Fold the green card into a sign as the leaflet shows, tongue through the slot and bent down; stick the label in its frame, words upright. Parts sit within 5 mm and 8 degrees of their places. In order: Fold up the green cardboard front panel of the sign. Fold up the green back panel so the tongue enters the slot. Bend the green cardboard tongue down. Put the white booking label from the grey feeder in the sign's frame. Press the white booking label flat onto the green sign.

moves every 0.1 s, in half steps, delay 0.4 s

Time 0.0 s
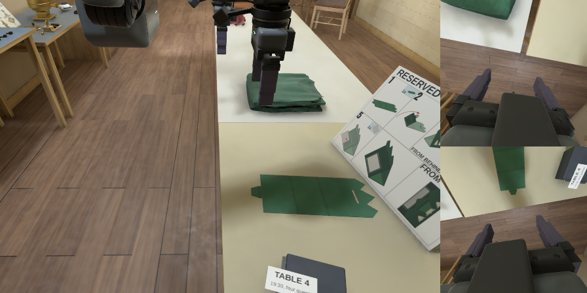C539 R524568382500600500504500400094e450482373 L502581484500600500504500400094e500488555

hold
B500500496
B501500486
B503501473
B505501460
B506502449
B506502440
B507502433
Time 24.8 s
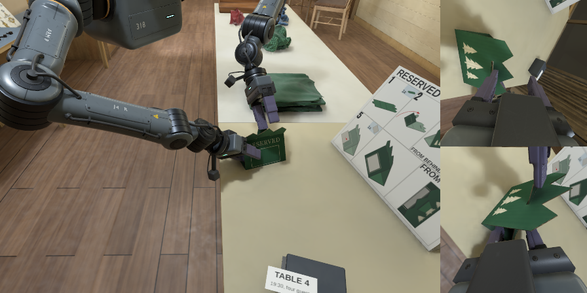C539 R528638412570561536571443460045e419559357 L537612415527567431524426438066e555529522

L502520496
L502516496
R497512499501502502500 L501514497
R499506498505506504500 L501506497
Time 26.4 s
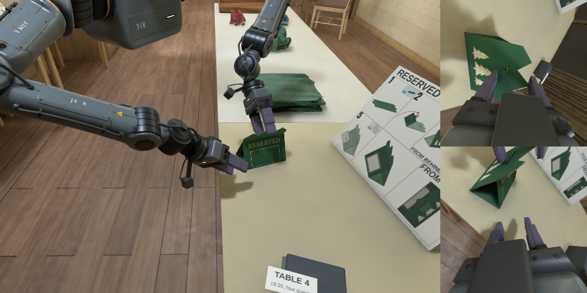C539 R517631386577562511560435453046e399552355 L537621415527567431524426437067e555535520

R503464391471524492500e493494500
R500464393471526492500e500498500
R500462393470526491500
R499464396471524492500
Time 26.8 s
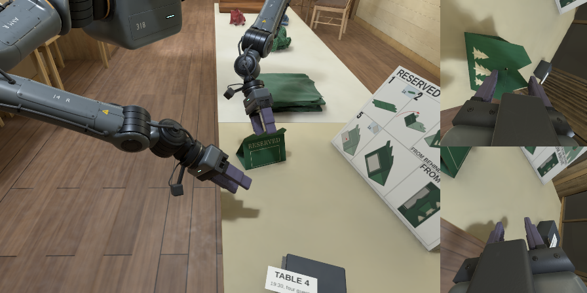C539 R518623362581557483546422458046e395549355 L537621415527567431524426437067e555535520

R499466403474524493500
R499472422478520493500
R500480445484514494500
R500490471
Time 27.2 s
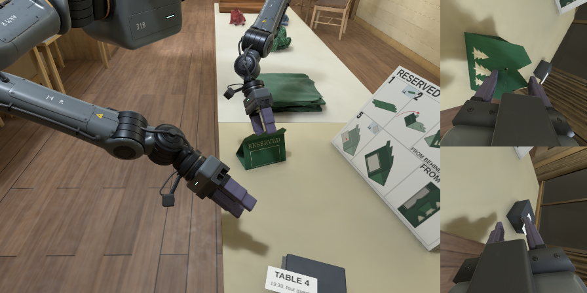C539 R518615338578545457534411469046e395549355 L537621415527567431524426437067e555535520

R499498491497502499500
hold
hold
hold
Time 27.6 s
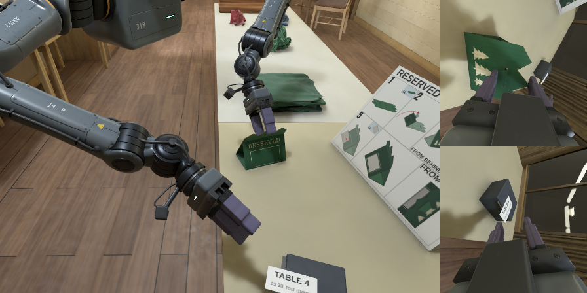C539 R518610322573535441527406478046e397550355 L537621415527567431524426437067e555535520

hold
R503510498497500495478
R508522495492500491500
R511536491487500484500
R512544490483500478500
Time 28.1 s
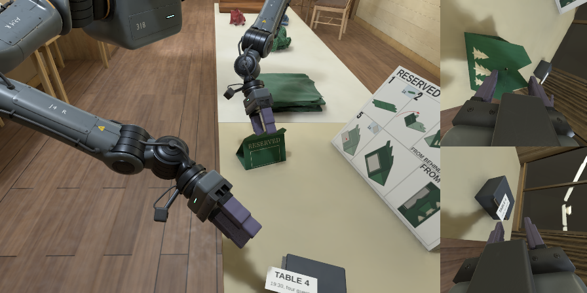C539 R518610322573534441527406479046e397550355 L537621415527567431524426437067e555535520

R514550489479500475500e568562513
R516548487479502475500
R524538482484500479500
R528528477489500486500
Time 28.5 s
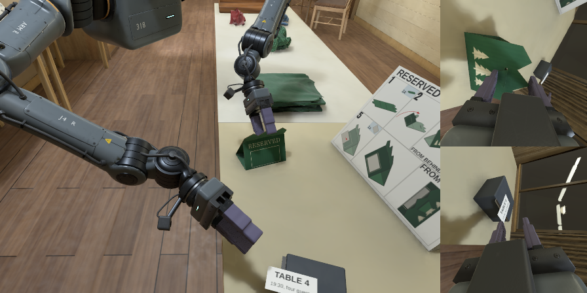C539 R520615320576523439518403485025e404558356 L537621415527567431524426437067e555535520

R528512477
R524506482
R511502488
hold
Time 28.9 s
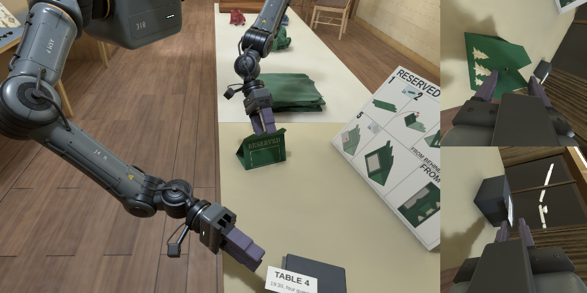C539 R525625317578503438502400498024e418571361 L537621415527567431524426437067e555535520

hold
R500500500
R500500500500500500476
hold
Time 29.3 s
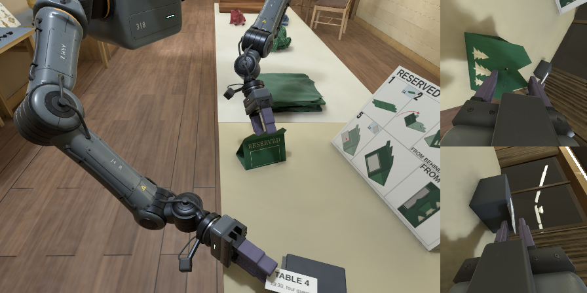C539 R529626313578500437500400500024e421573362 L537621415527567431524426437067e555535520

hold
hold
hold
hold
R498498501
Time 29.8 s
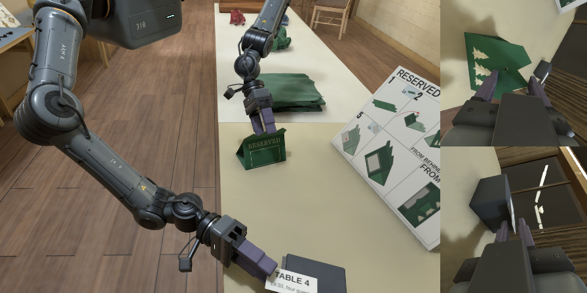C539 R529626313578500437500400500013e421573362 L537621415527567431524426437067e555535520

R495482503
R490464511
R487450532507496503500
R488448555518488505500e442438473
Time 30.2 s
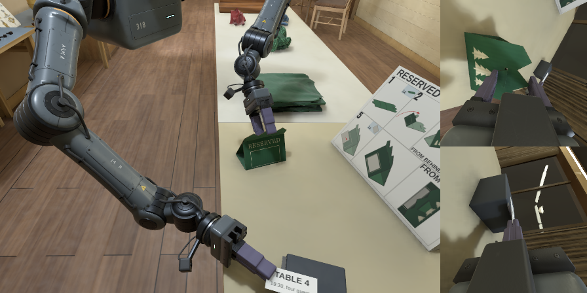C539 R529626313578500437500400500000e421572362 L537621415527567431524426437067e555535520

R500464581533478510500e442434476
R515486604543470515500e447444484
R523496616548468514500e459454491
R522502619549466516500e472464494
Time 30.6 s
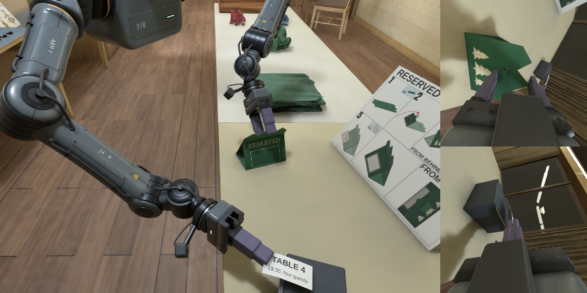C539 R526616320580506440503400494000e412563358 L537621415527567431524426437067e555535520

R518510620550466518500e485472495
R515518619550466518500e502480496
R517528618550466518500e519488497
R517536615550468518500e531502499
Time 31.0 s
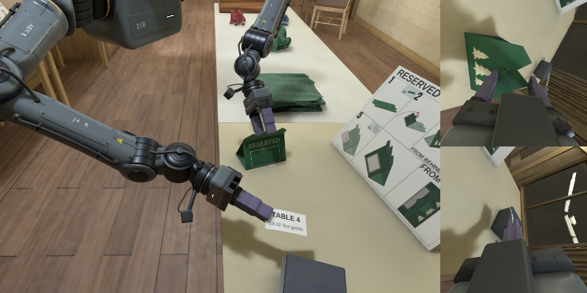C539 R530614344589531466518409463000e403553355 L537621415527567431524426437067e555535520

R516542616549468516500e543508501
R512544614546468516500
R509542606540472514500
R503540596535478513500
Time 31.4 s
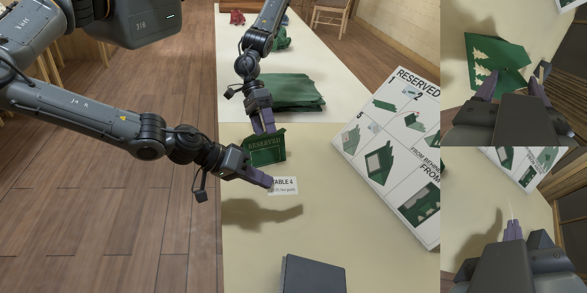C539 R534619370588548503540431441000e406551355 L537621415527567431524426437067e555535520

R494532575522486507500
R488524551
R490514525
hold
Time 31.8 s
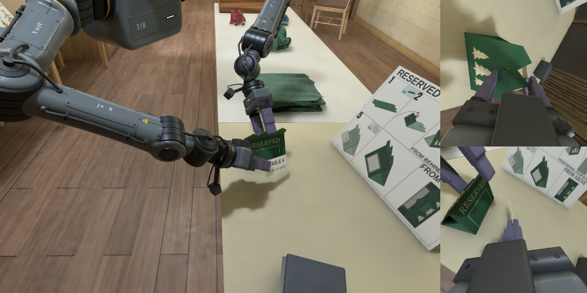C539 R536628393578551536560456433000e416555356 L537621415527567431524426437067e555535520

R500500500500500500500
hold
hold
R497506509
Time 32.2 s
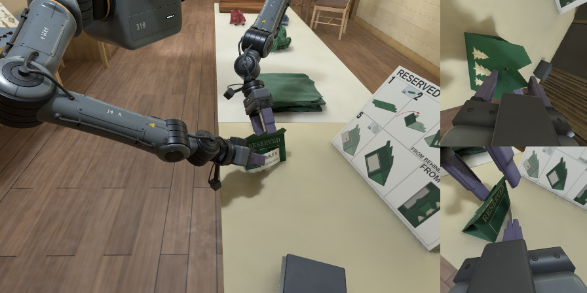C539 R534632400577550540562459433000e417558356 L537621415527567431524426437067e555535520

R491510520
R489512524501496502500
R491512520499494503500
R494508513497486507500
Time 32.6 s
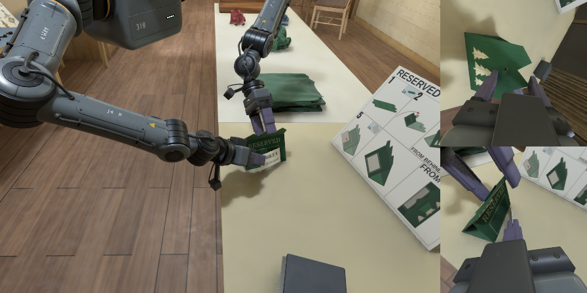C539 R534632401577550540562459433000e417558357 L537621415527567431524426437067e555535520

R497504509495476510500
R499502506494472513500e540470500
R499502506495472515500
R500502504496476512500
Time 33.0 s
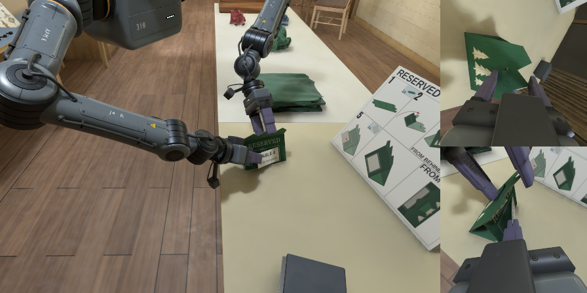C539 R532635405573553544567460437000e418558357 L537621415527567431524426438067e555535520

R501502502498482508500
hold
hold
R498500501
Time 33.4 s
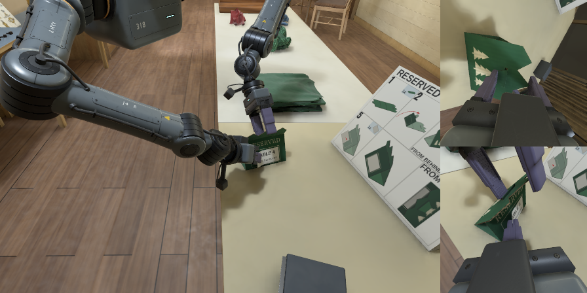C539 R532635406558561555581465454000e427553357 L537621415527567431524426437067e555535520

hold
R500500500500500500513
hold
hold
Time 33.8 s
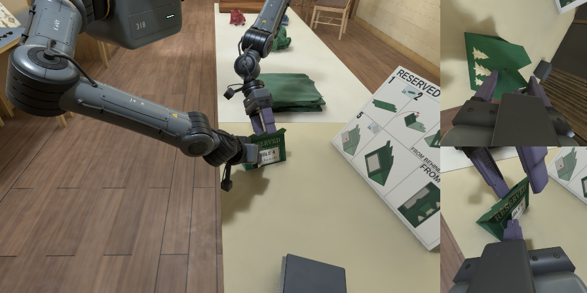C539 R532635406554562557584466457000e428552357 L537621415527567431524426437067e555535520

hold
hold
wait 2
R497500499
hold
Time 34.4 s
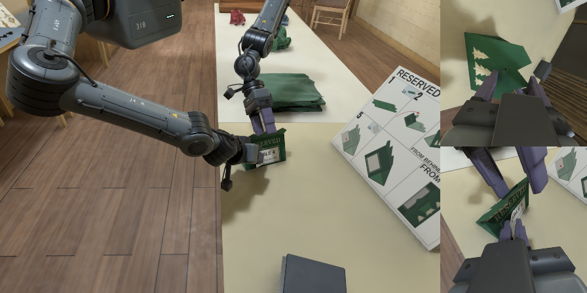C539 R532635406555562557583466457013e428552357 L537621415527567431524426437067e555535520

R496498500
R497498499
R496498498
R497496495
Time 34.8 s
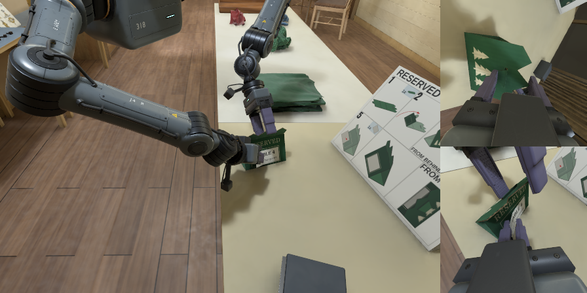C539 R532635406555562557583466457013e428552357 L537621415527567431524426437067e555535520

R493492493
R488486489
R481480481
R479476478
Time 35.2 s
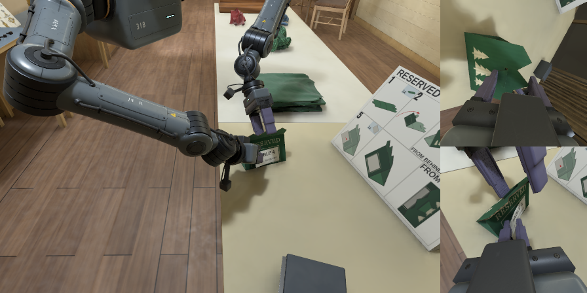C539 R531634406555562557584466457013e427552357 L537621415526567431524426437067e555535520

R486484485
hold
hold
R500500500
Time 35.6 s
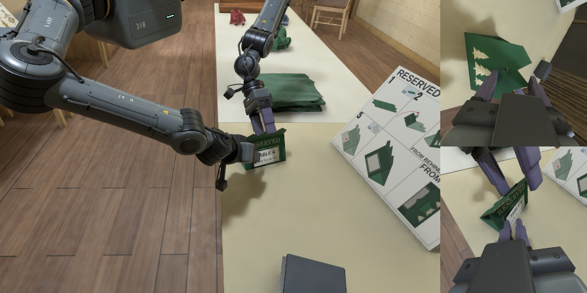C539 R528630402555562556583466457013e422549356 L537621415526567431524426437067e555535520

R503500501501500502500
R510506501505500511500 L501504502
R519514504511500521500 L502506499
R533522507520502535500
R543528511524502544500
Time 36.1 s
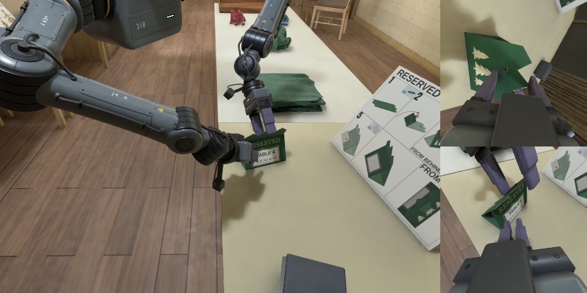C539 R527629401554562557584466457013e422549356 L537621415527567431524426437067e555535520

R559524521522502538500
R571520533516502528500 L501506502
R568516539508502516500
R554510539
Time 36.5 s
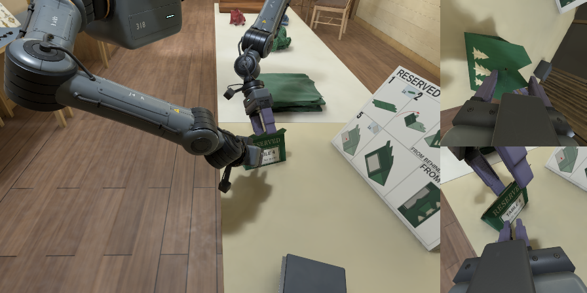C539 R533633402542565564588489453013e437551360 L537621415527567431524426437067e555535520

R524512530
R500510519
R482506505
R466504496
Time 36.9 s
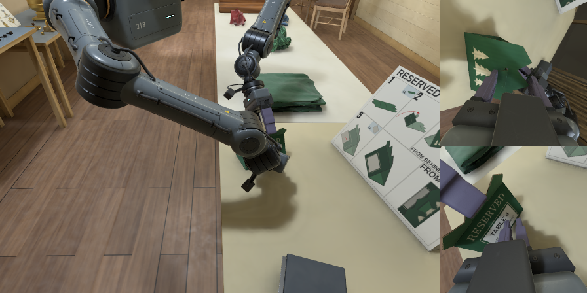C539 R547637409531564570587510452013e456555371 L537621415526567431524426438067e555535520

R456504491e468490476 L502506499500500500500
R455506489 L503506501
R456506491
R456506491
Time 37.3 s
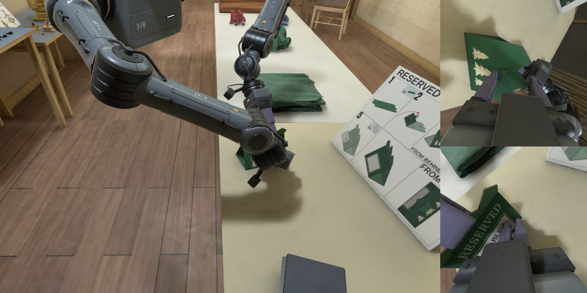C539 R547638412532565569587509452012e454556369 L537621415526567431524426437067e555535520

R455504489
R458504487
R473498480
R490490473
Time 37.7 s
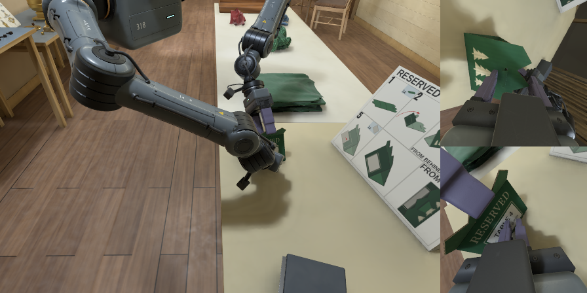C539 R540638409533564569587509451012e447554365 L537621415526567430524426437067e555535520

R501488480
hold
hold
R500500500
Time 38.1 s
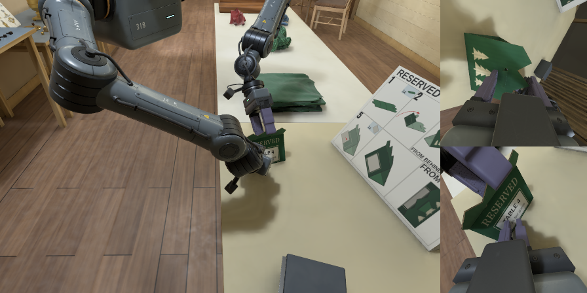C539 R533638405532565570587509452013e442553362 L537621415526567430524426437067e555535520

R500498496500500500533 L501504502
R497492485 L499494506
R497482473 L497482509
R487462468 L491464520
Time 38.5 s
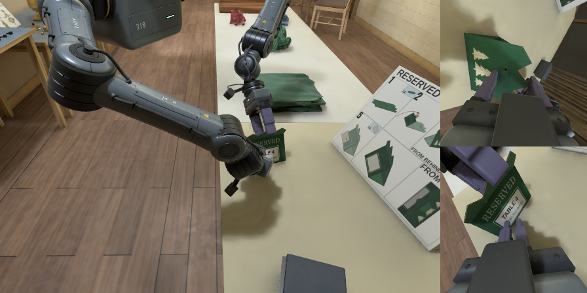C539 R533637403531565570587509452013e442552362 L537621415526567431524426437067e555535520

R475444469 L487450532
R466432484 L482434545e503450538
R464432500 L480420554e501440545
R470444505 L477412553e496434545
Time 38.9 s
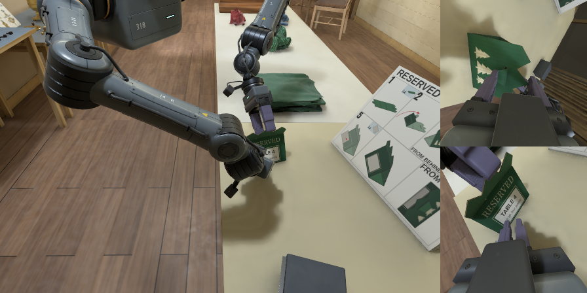C539 R532632398531565569587509452027e440550361 L536617418526567431524426437066e556532522

R478462502 L477414546e491432541
R488482500 L482430535
L487450525
R501500502 L494474513
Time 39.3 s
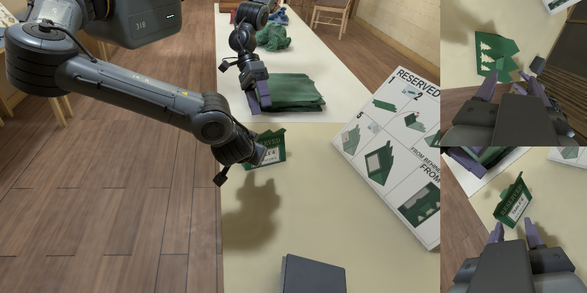C539 R525618397532565569587509452046e430542357 L531601428526567430524426438066e556520532

L498492504
R500500500
L499500498500502500500
hold
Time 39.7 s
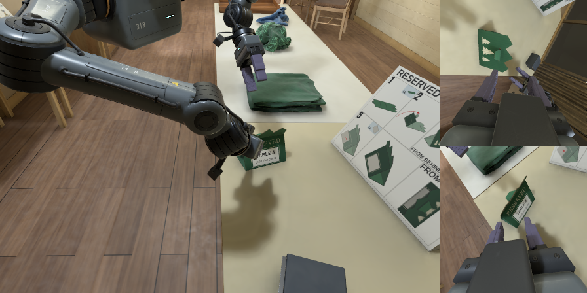C539 R523616397531565570587509452046e428541356 L529589434526567431524426437066e554511537

hold
R507494481
R514490460
R525484439
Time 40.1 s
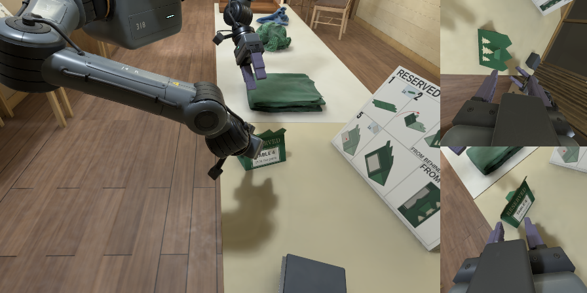C539 R523616397531565570587509452046e428541356 L529589434526567430523426437066e554511537

R527480428e538476511
R524480434
R519488452
R509496477
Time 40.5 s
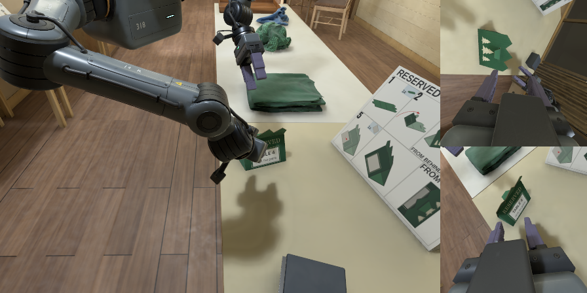C539 R526614389531565570587509452046e432539357 L528589434526567430523426437066e554511537

R503498493
hold
hold
hold
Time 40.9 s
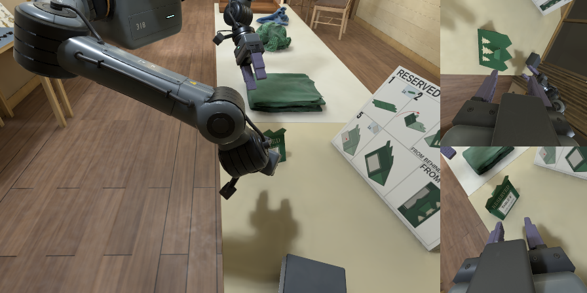C539 R530611378531564570587509452046e438536359 L529589434526567430523426437066e554511537

hold
hold
hold
hold
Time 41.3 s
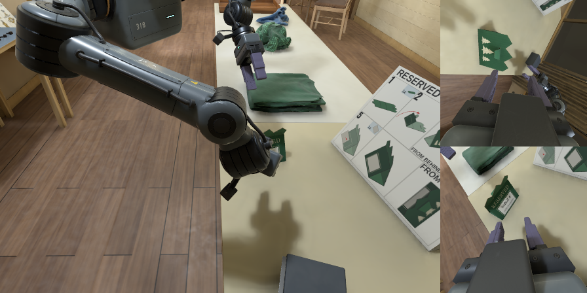C539 R530610378531565570587509452046e438536359 L529589434526567430523426437066e554511537

hold
hold
hold
hold
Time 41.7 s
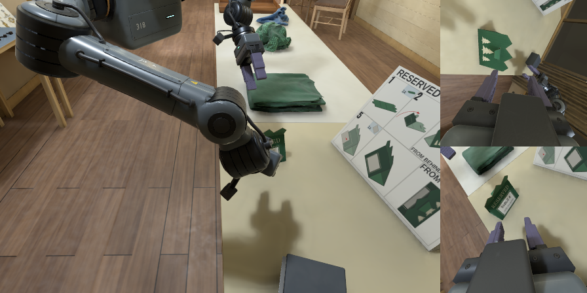C539 R530610378531565570587509452046e438536359 L529589434526567430523426437066e554511537

hold
hold
hold
hold
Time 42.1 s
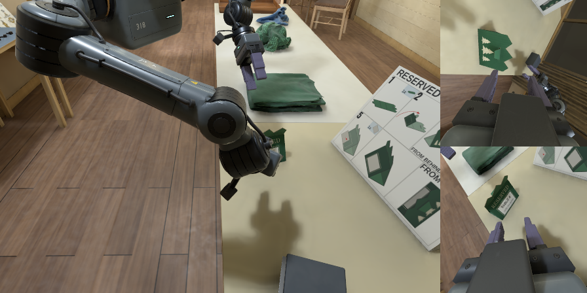C539 R530610378531565570587509452046e438536359 L529589434526567430523426437066e554511537

done
